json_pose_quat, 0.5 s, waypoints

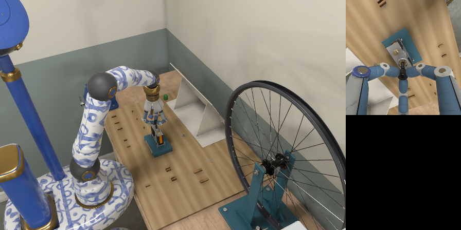R 423 195 169, 0 -1 -100, -50 87 0, 15, tips 0 -16 132, 13 7 132, -13 7 132. Base. Camera 87 -810 1140, 29 69 -66, 90 -43 -4
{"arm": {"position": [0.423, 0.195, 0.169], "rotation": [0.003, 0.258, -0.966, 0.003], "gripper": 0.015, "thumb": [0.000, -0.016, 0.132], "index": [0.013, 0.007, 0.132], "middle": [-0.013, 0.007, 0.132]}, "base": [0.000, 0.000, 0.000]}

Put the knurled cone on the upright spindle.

{"arm": {"position": [0.423, 0.194, 0.161], "gripper": 0.000, "thumb": [0.000, -0.014, 0.131], "index": [0.009, 0.005, 0.129], "middle": [-0.009, 0.005, 0.129]}}
